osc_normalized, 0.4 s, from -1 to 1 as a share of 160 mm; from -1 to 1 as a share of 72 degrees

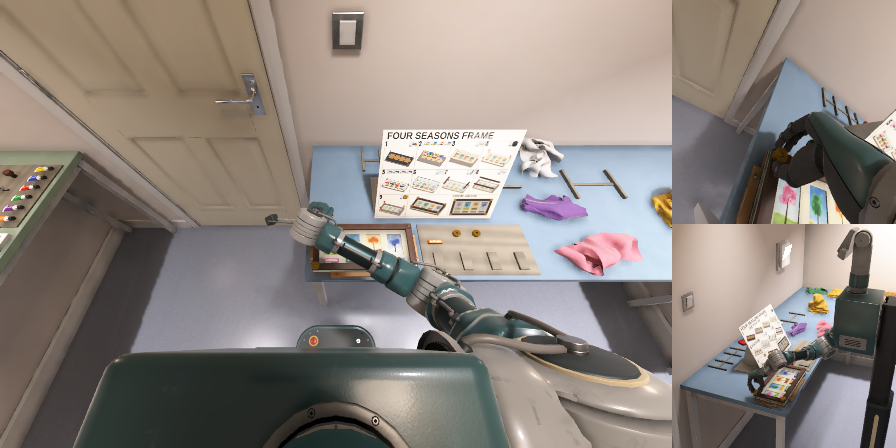R 466 64 833, 1 0 -100, 99 -14 1, 20, tips 15 29 124, 24 63 126, 6 65 125, -10 40 66, -21 39 60. Base. Head 0 62. Camera 117 -1 1495, 47 0 -88, 0 -100 0

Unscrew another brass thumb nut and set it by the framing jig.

[-0.007, -0.009, -0.002, -0.003, 0.000, 0.558, 0.98, 0.007, 0.118, -0.049, -0.011, -0.064, -0.023, -0.005, -0.063, -0.030, 0.001, 0.000, -0.030, 0.005, 0.007, -0.027, 0.000, 0.000, 0.000, 0.000, 0.000]
